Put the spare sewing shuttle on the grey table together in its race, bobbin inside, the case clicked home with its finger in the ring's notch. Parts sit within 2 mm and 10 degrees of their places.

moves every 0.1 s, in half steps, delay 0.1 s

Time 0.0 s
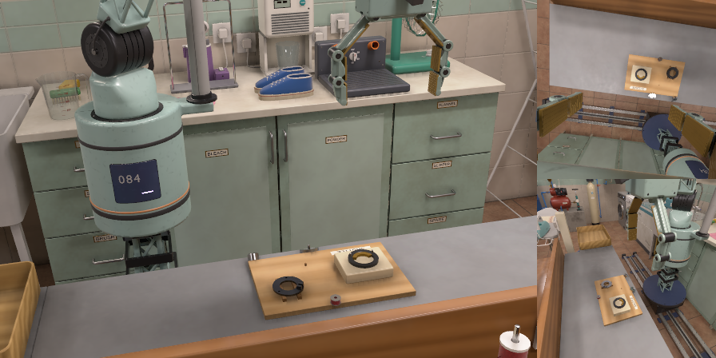C525 R556586525500600500402500480176e472443585

hold
B500497500
B500489500
B500478500
B500467500
B500458500
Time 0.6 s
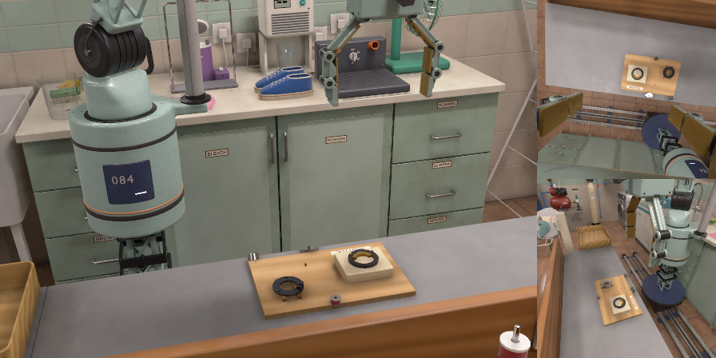C525 R550586524499600500402499480176e468443584

B500450500
B500444500
B500440501
B500439501
B500439500
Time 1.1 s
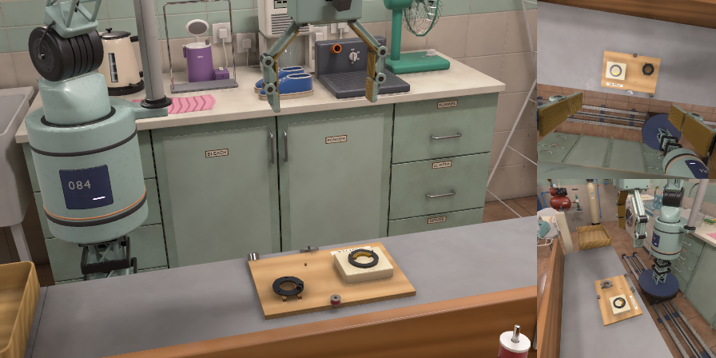C525 R521586518500600500402500480176e441443578

B500441500
B500445500
B500451500
B500458500
B500467500
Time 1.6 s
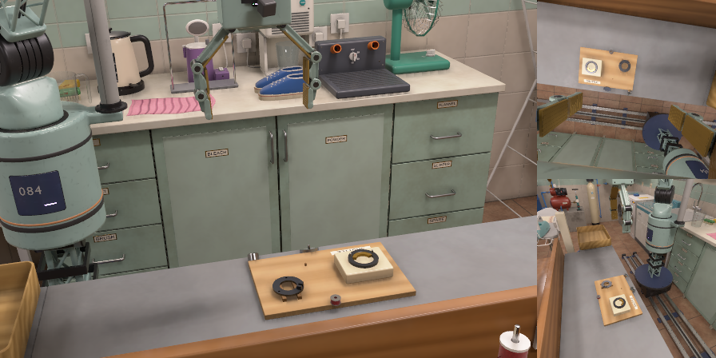C525 R491586512500600500402500480176e410443572

B500478500
B500489500
hold
hold
hold
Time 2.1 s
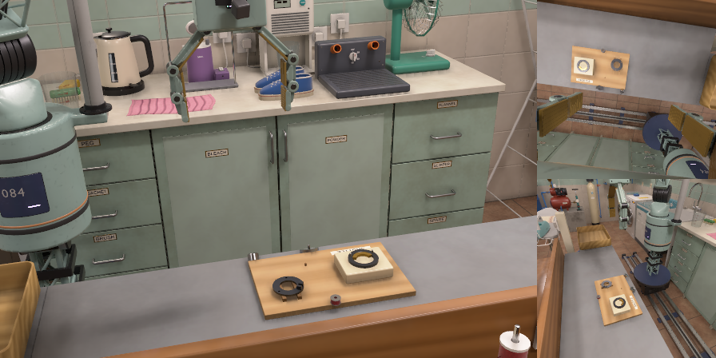C525 R483586510500600500402500480176e399443570

hold
hold
R509512505497490499460
R521526513493478499460
R535546522487462499460
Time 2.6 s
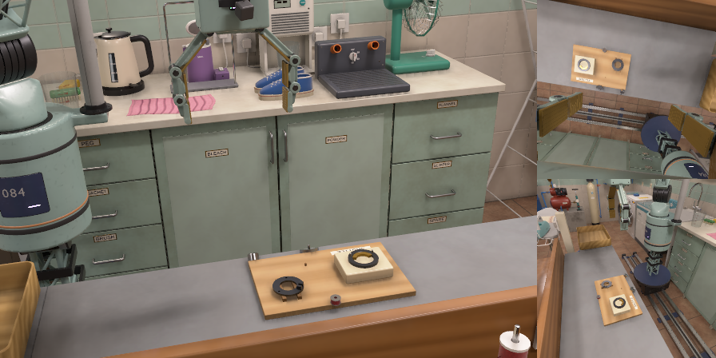C525 R485588511501600499403500475176e400443570

R545560529483448501460
R554570536479438502460
R558576539477434503460
R558578540476432504460
R558578539475432506460
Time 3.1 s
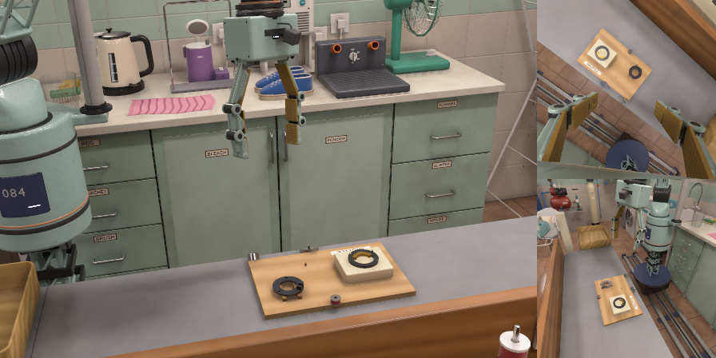C525 R498606519502598483430489429119e412449576

R560578540475434508460
R558580539476436510460
R553584534477442512463
R548588532479450511500
R539592525482460510500
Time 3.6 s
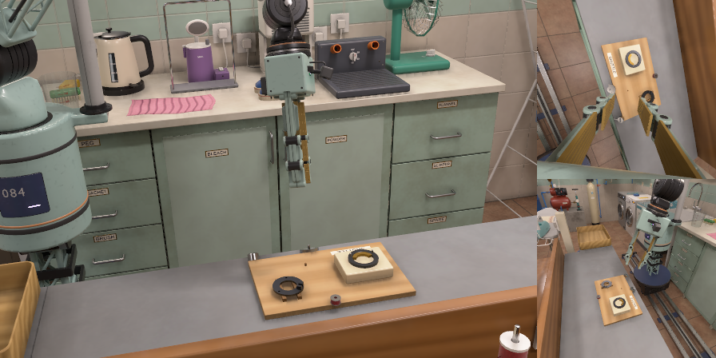C525 R514628529506593465483466407047e431461585

R528590519488470507500
R515574511493482503500
R506552504496492500500
R500524500
hold
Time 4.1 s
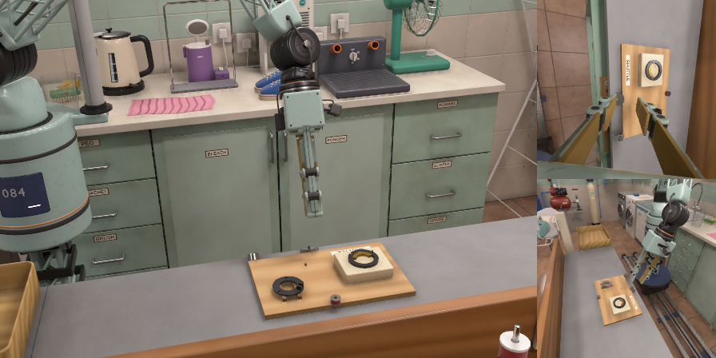C525 R519648533508590458504458409046e446475588

hold
hold
hold
hold
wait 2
R493516499501498502484
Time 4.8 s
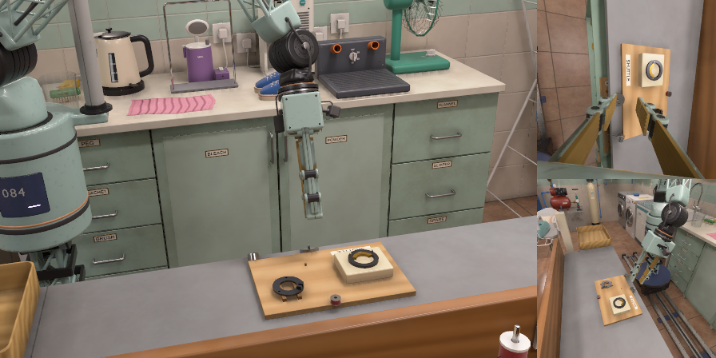C525 R519648533508590458504458409046e446475587

R488534498
R486554497502496499500
R486560497502496499500
R490554498
R496536502
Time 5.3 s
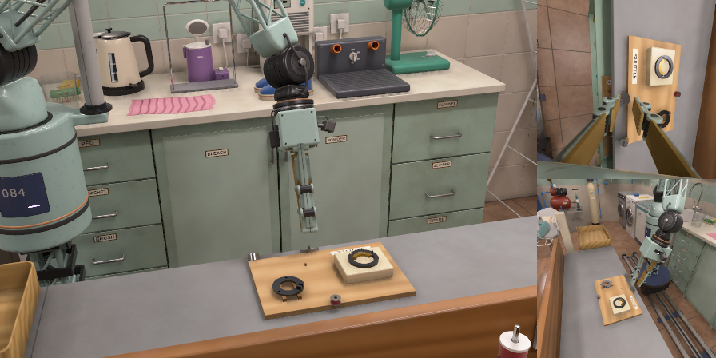C525 R516658532509591459506459409030e450480585

R499516503
hold
hold
hold
hold
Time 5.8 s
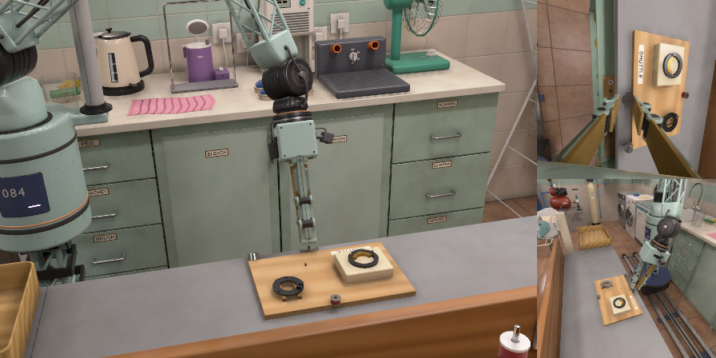C525 R516663532509591460506459409030e452483584

R501508497500500500483
R501514493
R501516493
R500510496
hold
hold
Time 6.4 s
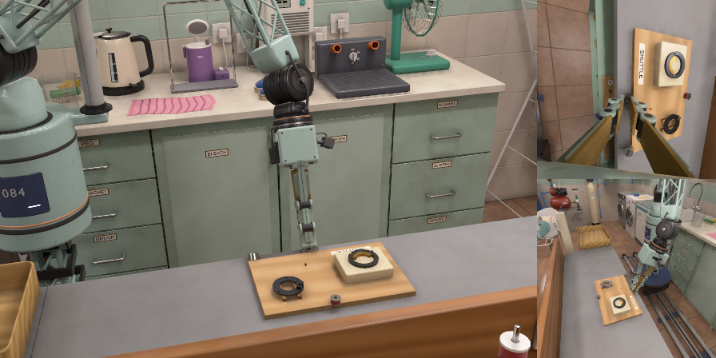C525 R516666531509591460506459409013e453486583

R500500500
R500500500498500501487
hold
R501500502500500500500
hold
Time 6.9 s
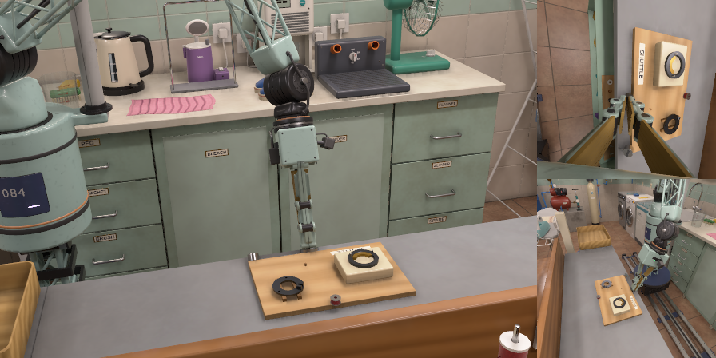C525 R516666531509591459506458409004e454486583

hold
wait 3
R500484500
R501462497
R505438496503500501500
R511428489505500502500
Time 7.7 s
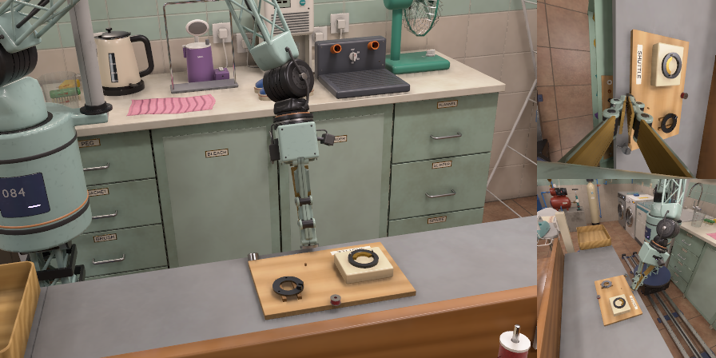C525 R516662531509591459506458409003e452483583

R521444478510498504500
R533468466516496506500
R541488459518496507500
R547496456519496505500
R550500453520494502500
